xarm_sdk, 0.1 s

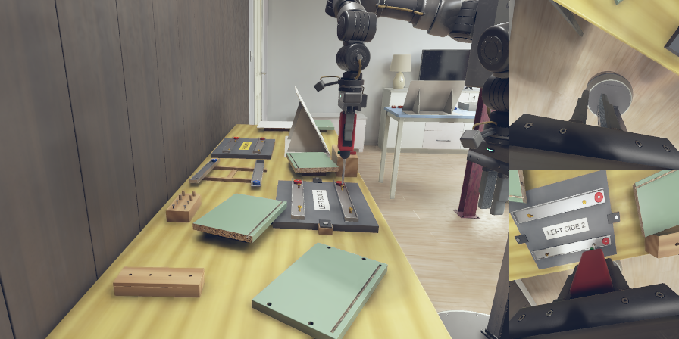R 473 -201 189, 0 0 -100, -31 -95 0, 42. L 385 217 133, 0 0 -100, -9 -100 0, 20. Base. Camera 952 725 396, -21 -93 -30, -98 22 0
right.set_servo_cartesian([473.4, -201.0, 189.2, 180.0, -0.2, -17.9])
right.set_gripper_position(324)
left.set_servo_cartesian([385.0, 216.7, 133.1, -179.9, -0.2, -5.2])
left.set_gripper_position(152)
base.move(0.0, 0.0, 0.0)

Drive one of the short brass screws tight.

right.set_servo_cartesian([472.5, -200.7, 180.1, 180.0, -0.2, -17.9])
right.set_gripper_position(249)
left.set_servo_cartesian([386.0, 216.3, 132.6, -179.9, -0.1, -5.2])
base.move(-0.1, 0.0, 0.0)
